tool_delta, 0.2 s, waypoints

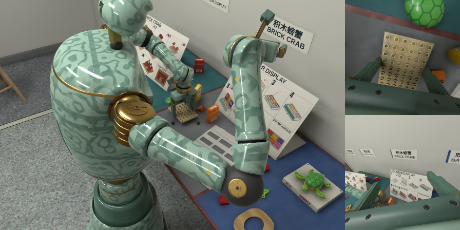R 252 401 764, 45 32 84, 89 -3 -46, 110. L 46 925 1095, 0 100 1, 85 0 53, 94. Base. Camera 956, 0 66 75, 100 0 0

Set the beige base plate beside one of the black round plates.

R500500500500500500500 L500500516500500500490 B500500500
